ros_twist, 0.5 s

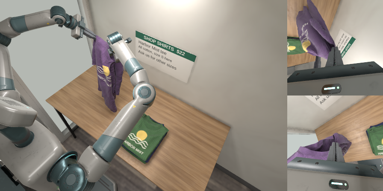R 721 120 586, 33 33 -89, -45 -77 -45, 3. L 718 282 693, 64 -22 -74, 71 52 47, 3. Base. Camera 80 -509 1319, 53 33 -78, 57 -82 4

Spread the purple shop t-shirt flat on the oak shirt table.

right_twist: {linear: {x: -0.001, y: 0.000, z: 0.000}, angular: {x: 0.08, y: 0.06, z: -0.37}}
right_gripper: {position: 0.036}
left_twist: {linear: {x: 0.005, y: -0.034, z: 0.090}, angular: {x: 0.21, y: -0.11, z: -0.10}}
left_gripper: {position: 0.005}
cmd_vel: {linear: {x: 0.000, y: 0.000}, angular: {z: 0.000}}
